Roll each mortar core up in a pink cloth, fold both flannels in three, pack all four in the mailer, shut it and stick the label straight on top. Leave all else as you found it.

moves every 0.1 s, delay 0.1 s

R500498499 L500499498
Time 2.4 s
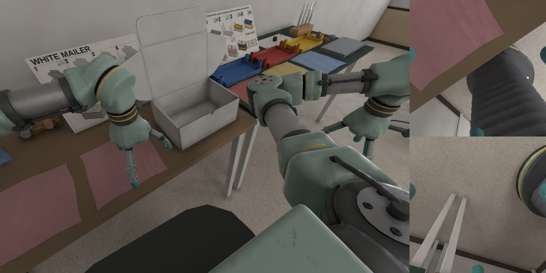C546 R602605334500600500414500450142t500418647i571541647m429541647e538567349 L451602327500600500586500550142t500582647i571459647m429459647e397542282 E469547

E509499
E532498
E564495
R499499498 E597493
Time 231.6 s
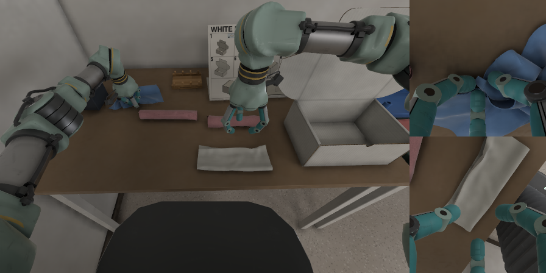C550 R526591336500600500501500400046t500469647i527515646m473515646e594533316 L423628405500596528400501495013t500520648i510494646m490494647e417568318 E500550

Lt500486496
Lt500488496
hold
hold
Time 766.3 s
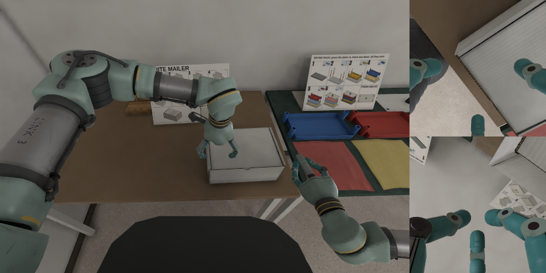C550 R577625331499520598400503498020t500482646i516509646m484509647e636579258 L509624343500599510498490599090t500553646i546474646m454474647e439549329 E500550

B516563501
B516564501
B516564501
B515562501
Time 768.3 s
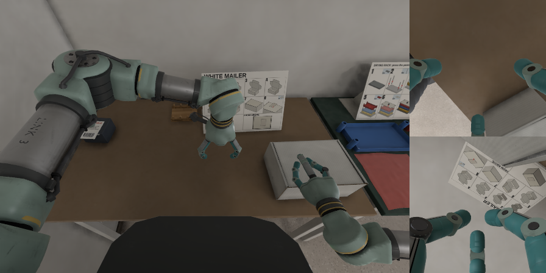C549 R577621331497520598400503496020t500482646i516509646m484509647e638575259 L509620342501599510497490599090t500553646i546474646m454474647e441545326 E500550

hold
hold
E501500
E516497
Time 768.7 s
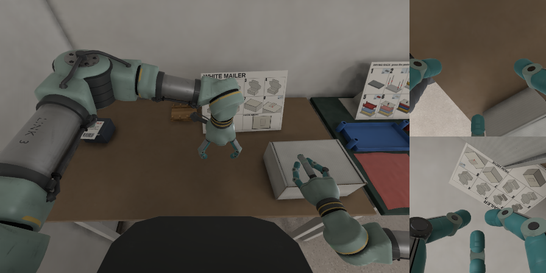C550 R578624329499520598400503498020t500482646i516509646m484509647e637577256 L510622342500599510498490599090t500553646i546474646m454474647e441548327 E500550

E545491
E576485
E596481
E597481
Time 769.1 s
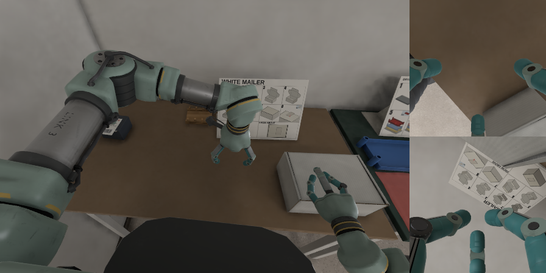C549 R588626320508520598400503507020t500482646i516509646m484509647e641580242 L522625339501599510508490599090t500553646i546474646m454474647e452550331 E509548

E576485
hold
hold
hold
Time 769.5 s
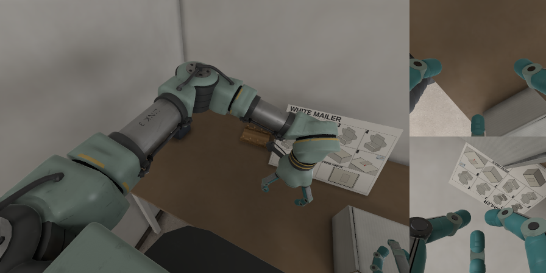C545 R615626280544520587411503545020t500482646i516509646m484509647e634579187 L561624322505599509545490589090t500553646i546474646m454474647e494550341 E529544

hold
hold
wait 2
L498502499497502498500t500492500i493504500m507504500
L497505499494504496500t500488500i489506500m511506500
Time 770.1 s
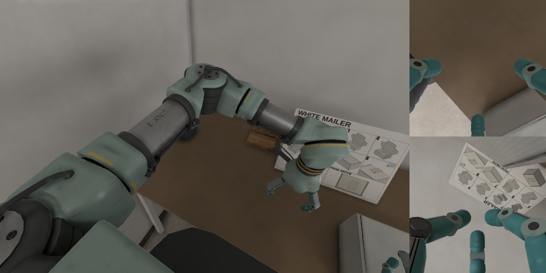C544 R617626275548520585413503548020t500482646i516509646m484509647e632579182 L565625319506599509549490587090t500553646i546474646m454474647e498550341 E530544

L499512501490506492500t500488500i490506500m511506500
L502517503487508489500t500488500i490506500m510506500
L504521505485509486500t500488500i490506500m510506500
L505521507485508484500t500489500i490506500m510506500
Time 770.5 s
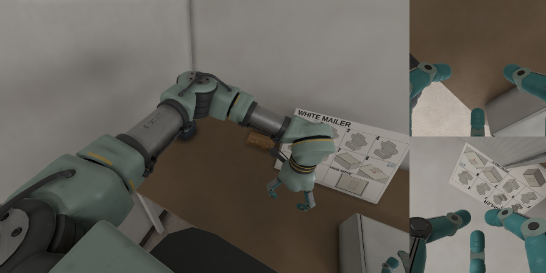C544 R617626275548520585413503548020t500482646i516509646m484509647e632579182 L565628319513599498554495584063t500539647i535480647m466480647e492556344 E530544

L505519510487506482500t500497499i496502499m504502499
L504518513489504481500t500492498i489506497m511506497
L503517518491503480500t500498500i498501500m502501500
L501516522492501479500t500493499i492504498m508505498
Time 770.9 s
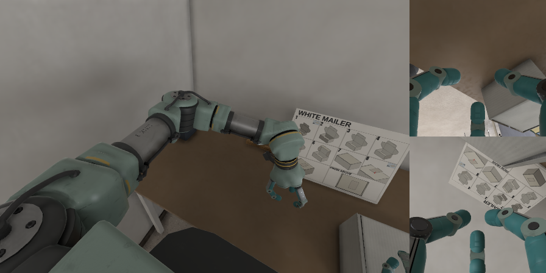C544 R617626275548520585413503548020t500482646i516509646m484509647e632579181 L568636322532593480560497580042t500529646i525485646m475486646e481571346 E530544

L499516528495498478500t500502501i502499501m498499501
L496516532498496477500t500502501i502499501
L493515538501494478500
L489515542503492478500m498499501
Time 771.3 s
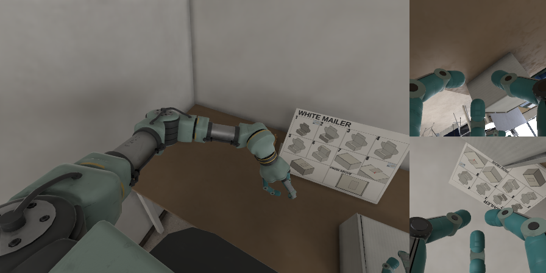C544 R617626275548520585413503548020t500482646i516509646m484509647e632579182 L569642331554580474558487581036t500527646i523487646m478487646e467584346 E530544

L484515546506490480500
L478515548508488482500
L474514549510487485500
L471514549511487487500
